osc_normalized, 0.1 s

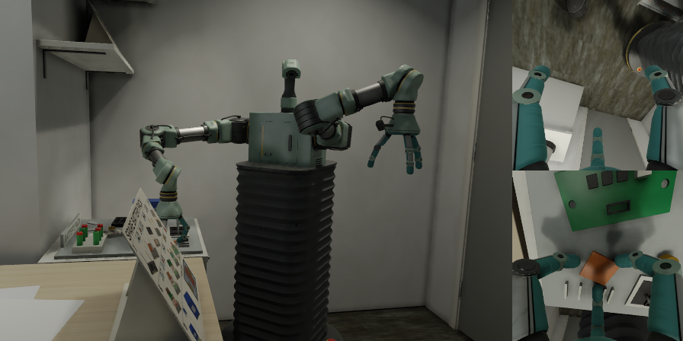R 488 -221 17, -1 0 -100, -93 -38 1, 56, tips 0 -36 137, 31 18 137, -31 18 137. L 330 501 333, 0 0 -100, 0 -100 0, 142, tips 0 82 147, 71 -41 147, -71 -41 147. Base. Camera 1593 737 470, -86 -48 -13, -49 87 3

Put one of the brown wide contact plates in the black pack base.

[0.000, 0.000, 0.000, 0.000, 0.000, 0.000, 0.30, 0.000, 0.010, -0.004, -0.012, -0.008, 0.007, 0.012, -0.008, 0.007, 0.000, 0.000, 0.000, 0.000, 0.000, 0.000, -1.00, 0.000, 0.000, 0.000, 0.000, 0.000, 0.000, 0.000, 0.000, 0.000, 0.000, 0.000, 0.000]
